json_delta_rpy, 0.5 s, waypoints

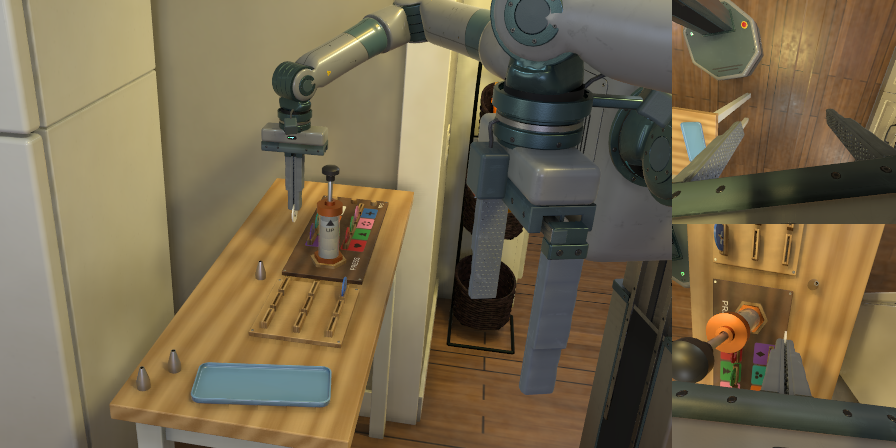R 469 -487 929, 0 1 -100, 95 -30 -1, 2. L 352 433 1214, 0 0 -100, 0 100 0, 128. Base. Camera 564 932 1548, -12 -90 -42, -99 11 3

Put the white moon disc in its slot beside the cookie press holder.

{"right": {"position": {"x": -79.4, "y": -195.5, "z": -12.9}, "rotation": {"roll": -0.4, "pitch": 0.1, "yaw": -0.1}, "grip": 0.00}, "left": {"position": {"x": 0.0, "y": 0.0, "z": 0.2}, "rotation": {"roll": 0.1, "pitch": 0.0, "yaw": 0.0}}}
